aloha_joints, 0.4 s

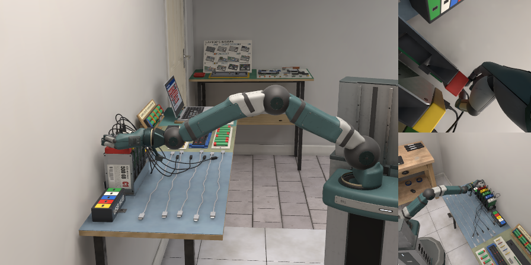R joints 62 51 65 -30 -89, 439 -768 208, -15 -99 3, 99 -15 4, 8, tips 18 31 106, 18 64 108, 6 43 74. Torso joints 494. Base. Camera 1588 312 681, -81 -50 -29, -52 85 -2
[1.074, 0.898, 1.140, -0.517, -1.558, 0.08, 0.018, 0.031, 0.106, 0.018, 0.064, 0.108, 0.006, 0.043, 0.074, 0.494, 0.000, 0.000, 0.000]

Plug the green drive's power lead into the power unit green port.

[1.051, 0.811, 1.288, -0.578, -1.558, 0.08, 0.017, 0.031, 0.106, 0.018, 0.063, 0.108, 0.006, 0.043, 0.075, 0.494, 0.000, 0.000, 0.000]
